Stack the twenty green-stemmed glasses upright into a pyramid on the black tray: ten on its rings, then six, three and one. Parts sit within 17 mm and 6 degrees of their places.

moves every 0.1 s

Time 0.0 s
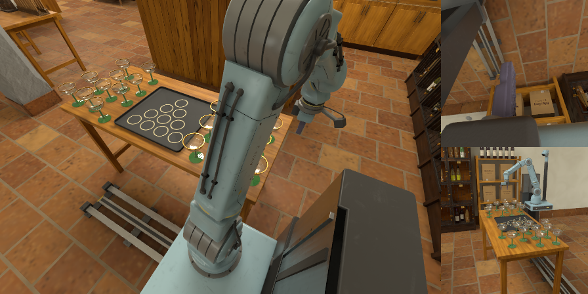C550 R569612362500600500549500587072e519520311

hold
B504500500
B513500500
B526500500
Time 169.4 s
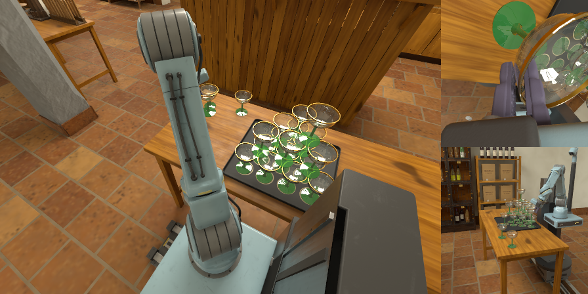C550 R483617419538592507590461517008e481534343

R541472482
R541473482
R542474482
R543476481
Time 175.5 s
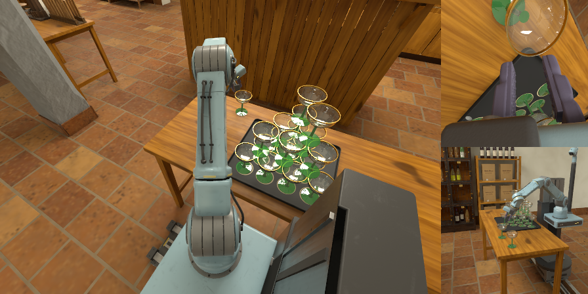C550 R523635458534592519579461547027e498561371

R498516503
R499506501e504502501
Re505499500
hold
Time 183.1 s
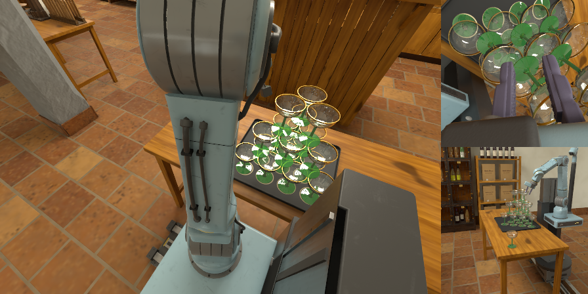C550 R529591388531591526571460558026e500516296

R476521544500491500500
R477521544500492500500
R476521544500491501500e502511542
R476521544500491501500
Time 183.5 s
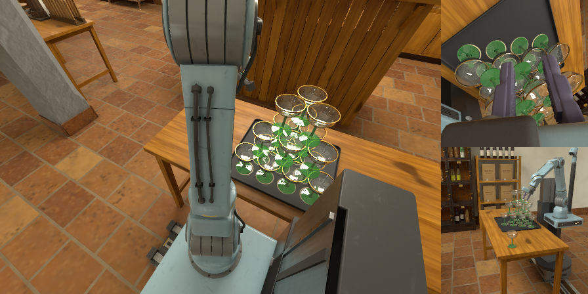C550 R520599405527592529564460566026e500519315

R477521544500491500500
R475522543500490500500
R476523543501490500500
R477523543501491500500
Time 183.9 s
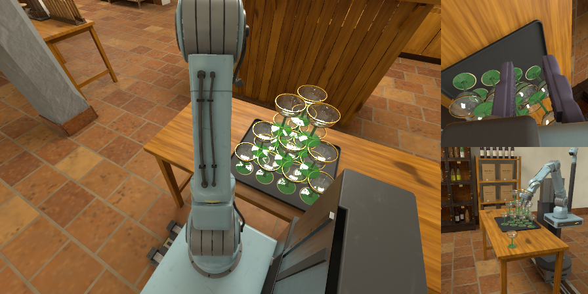C550 R508611426522592533553461575026e499527333

R476524542500491500500
R476525541500491500500
R476527541500491500500
R476527541500491500500
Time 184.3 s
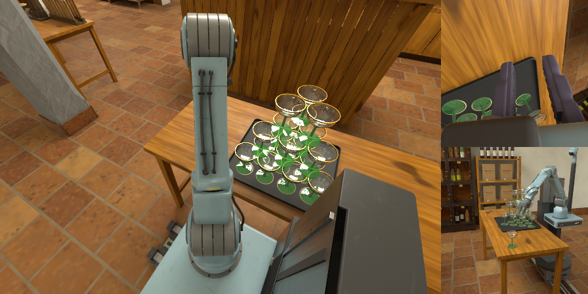C550 R497622444518592534542461582026e497538351

R477527541501492500500
R477528541501492500500
R477529540500493500500
R481528534500494500500
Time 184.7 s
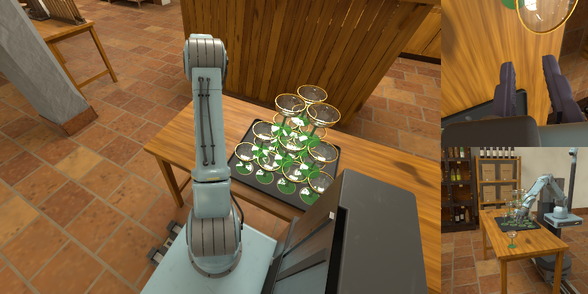C550 R487635462514592536533462586026e493554367

R485526526501496500500
R491518516501498500500
R497508507
hold
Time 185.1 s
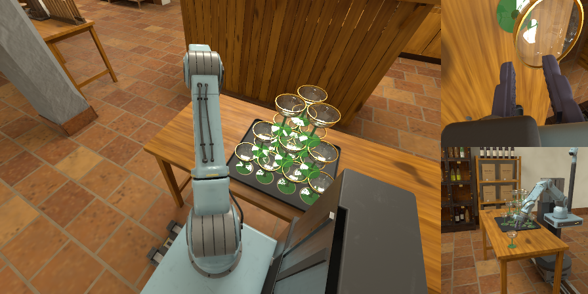C550 R484641467513592537530461587026e491564373

R501499500
hold
R500506501
R500515501
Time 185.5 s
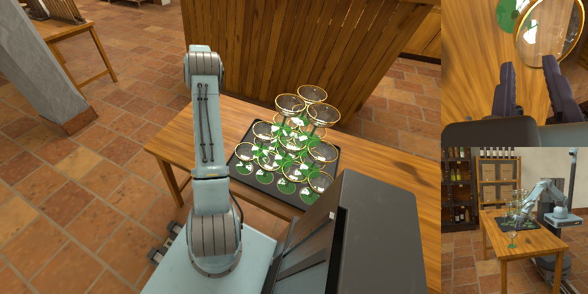C550 R484643468513592537530461587026e491565374

R501524504
R502528507
R503526510
R504520511
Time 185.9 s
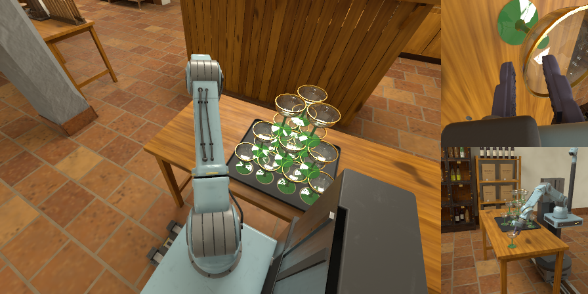C550 R485654471513592537530461587026e491572378

R503511508
R501504503
hold
hold
R500500500500500500474
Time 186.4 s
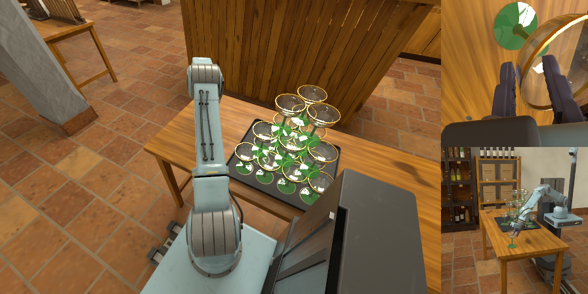C550 R485656472513592537530461587026e491576379

hold
hold
hold
hold
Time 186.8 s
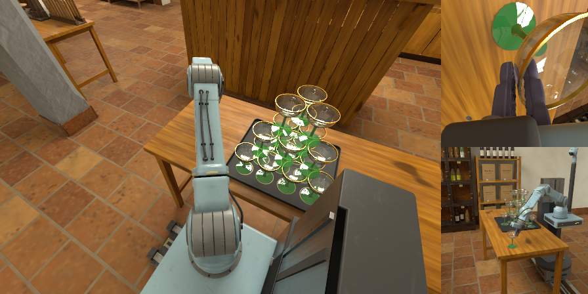C550 R485656473513592537530461587008e491576379

R500501500
R502495498
R505485493
R511473486500501500500
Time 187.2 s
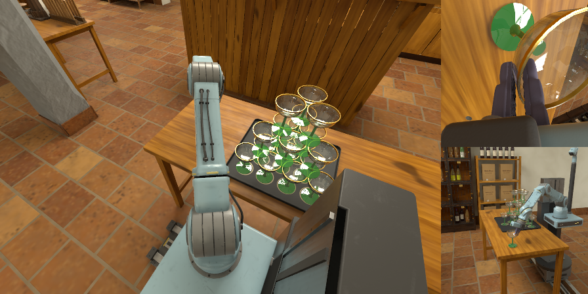C550 R486653471513592537530461587008e492573378

R517464478500502500500
R521461473500502500500e516458475
R522462471500503500500
R523463470500503500500
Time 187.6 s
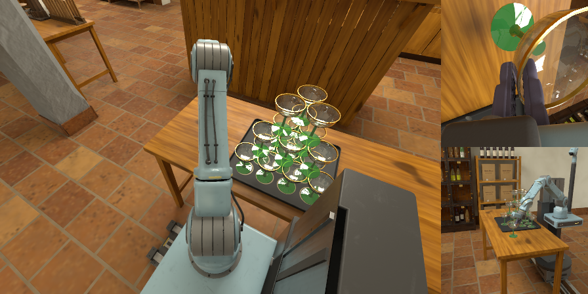C550 R495637460514592537533461586007e497556368

R523463470500503500500
R524463469500503500500
R523463469500503499500
R523463469500503499500
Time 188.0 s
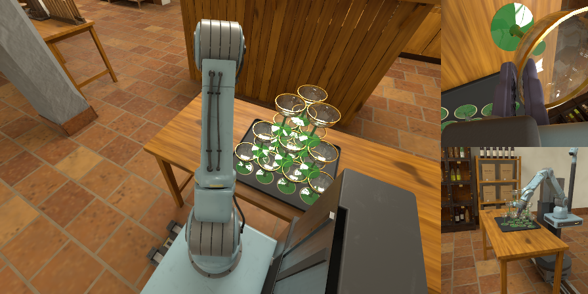C550 R505621447516592536537461584007e502540354

R523464470500504500500
R523462470500504500500
R522462471500503500500
R522462471500504500500
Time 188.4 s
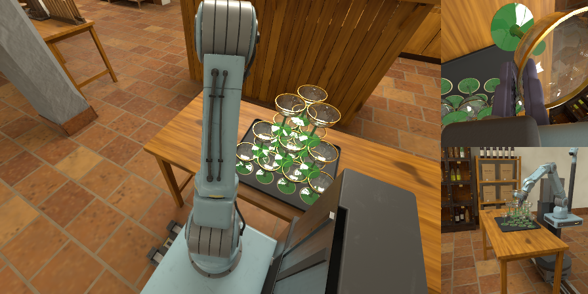C550 R515605434518592535541460582007e505530338

R522462471500504500500
R521462472500504500500
R522461471500504500500
R522463470500503499500
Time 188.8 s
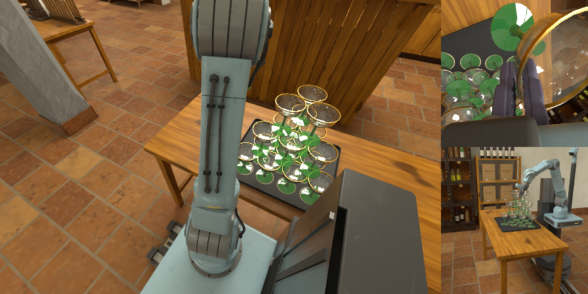C550 R523590423519592534546460580007e506522324

R522464470500503499500
R523467469500504500500
R525469467500504500500
R526472464500503500500
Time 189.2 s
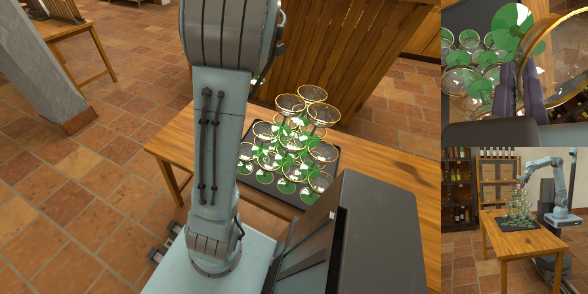C550 R534574407522592533550460577007e505518310

R527475463500503500500
R528478462500504500500
R528481462500503500500
R530484460500503500500
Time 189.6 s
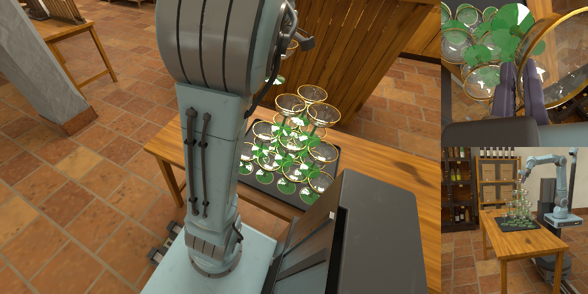C550 R546564390523592532554460574007e503516297

R531486459500503500500
R530488461500503499500
R530491460500503499500
R527495465
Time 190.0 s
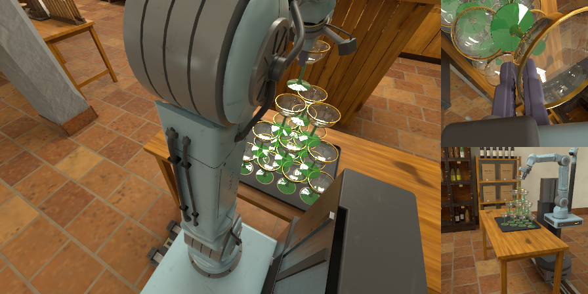C550 R560559372525592531557460572007e501515288

R521499473
R513502483
hold
hold
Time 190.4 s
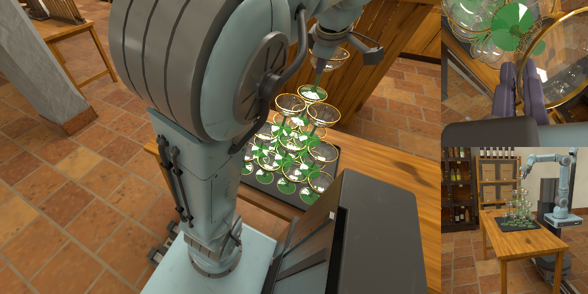C550 R566559364525592531557460571007e500515285

hold
hold
R501506500502500501500
R501512500
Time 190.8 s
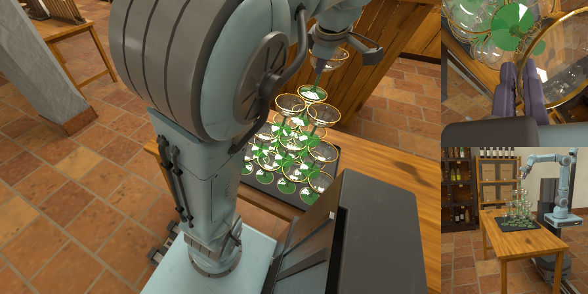C550 R566560364525592532558460571007e500515285

R501515499502500501500
R500514500
R500512499
R500508500
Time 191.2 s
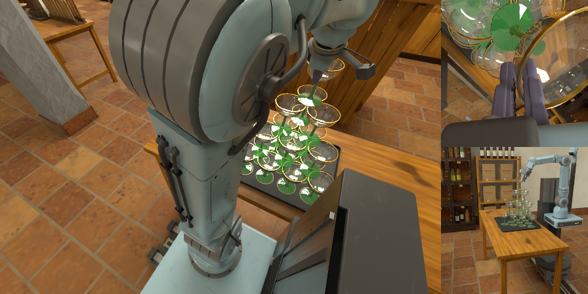C550 R566566364524591533558459571007e500515285

R499504500
hold
R500500500
R500500500500500500500
R500500500500500500540
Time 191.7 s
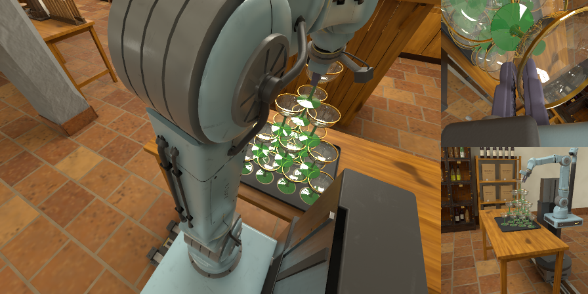C550 R566567364524591534558459570007e500515285

R500500500500500500540
R500500500500500500540
R500500500500500500540
R500500500500500500540
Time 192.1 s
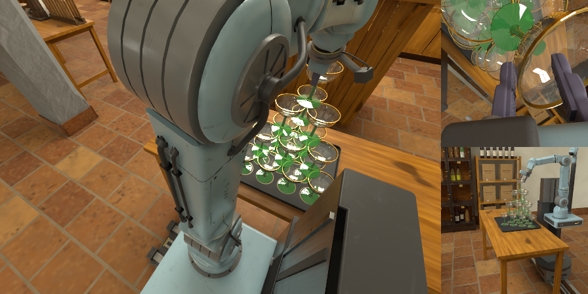C550 R566567364524591534558459570041e500515285

R500500500500500500530
hold
hold
R499499499
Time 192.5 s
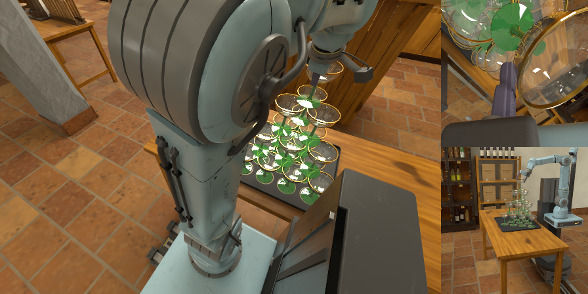C550 R566567364524591534558459570071e500515285

R496489495e493499496
R492477490
R490465489
R488459494
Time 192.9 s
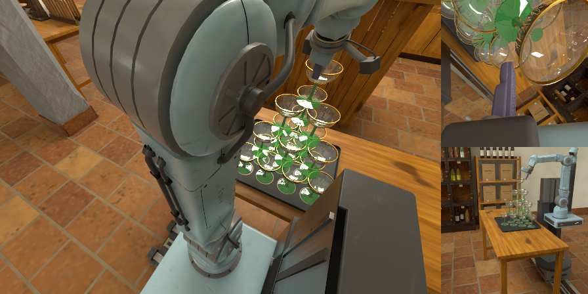C550 R563558360524591534558459570071e496515282

R485467510
R481480527
R478490541
R476494547
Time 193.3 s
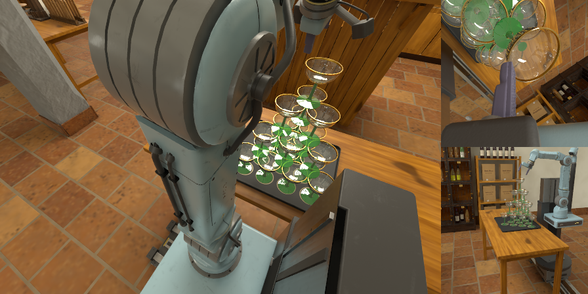C550 R555547370524591534558459570071e498515285

R476496550
R477496548
R480497540
R486497529
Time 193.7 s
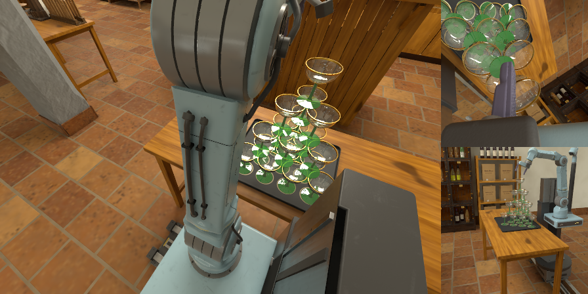C550 R545546390524591533558459570071e503516298

R493498514
R498500504
hold
hold
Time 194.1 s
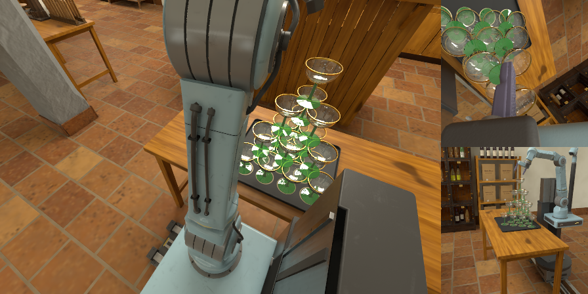C550 R544545394524591534558459570071e504516301

hold
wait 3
R501500499
hold
R500500500
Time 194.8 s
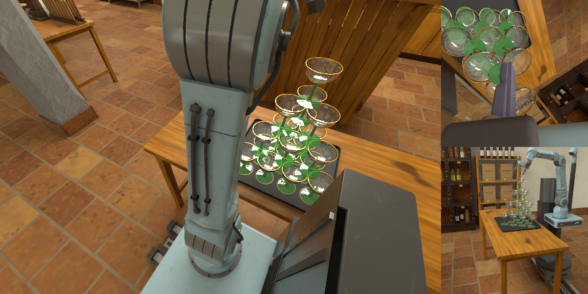C550 R544545394524591534558459570071e504516301

hold
hold
hold
hold
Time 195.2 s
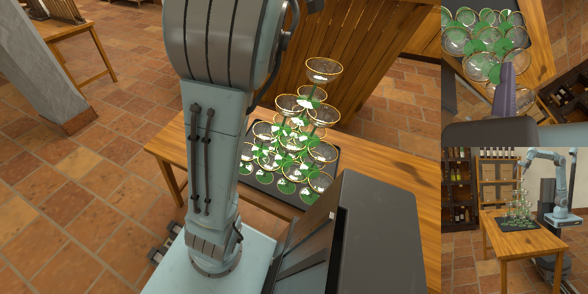C550 R544545394524591534558459570071e504516301

hold
hold
hold
hold
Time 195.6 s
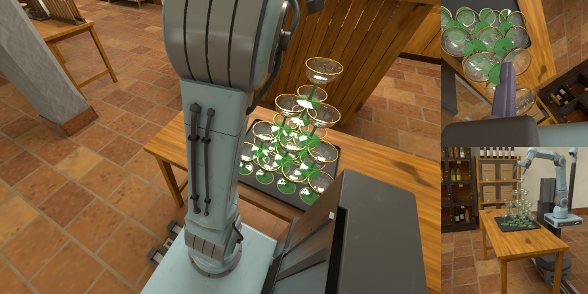C550 R544545394524591534558459570071e504516301

done
